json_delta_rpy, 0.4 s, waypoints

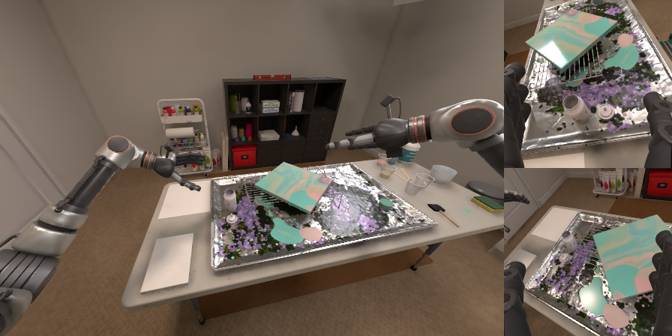R 543 -375 449, 73 51 -47, 49 -85 -16, 126, tips 0 -75 145, 23 74 147, 0 74 147, -23 74 147. L 697 81 300, 5 -90 -44, -94 10 -31, 120, tips 0 69 147, 23 -69 148, 0 -69 148, -23 -69 148. Base. Camera 138 -17 653, 83 -16 -53, -19 -98 0

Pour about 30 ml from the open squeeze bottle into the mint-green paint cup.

{"right": {"position": {"x": 0.1, "y": -0.2, "z": -0.1}}, "left": {"position": {"x": 33.5, "y": -42.6, "z": -50.9}, "rotation": {"roll": -4.4, "pitch": 6.9, "yaw": 10.2}, "grip": 0.90, "thumb": {"thumb_x": 0.0, "thumb_y": -2.0, "thumb_z": -2.2}, "index": {"index_x": 0.0, "index_y": 5.2, "index_z": -1.5}, "middle": {"middle_x": 0.0, "middle_y": 5.2, "middle_z": -1.5}, "ring": {"ring_x": 0.0, "ring_y": 5.2, "ring_z": -1.5}}, "base": {"forward": 0.1, "left": 0.8, "turn_left": 0.0}}
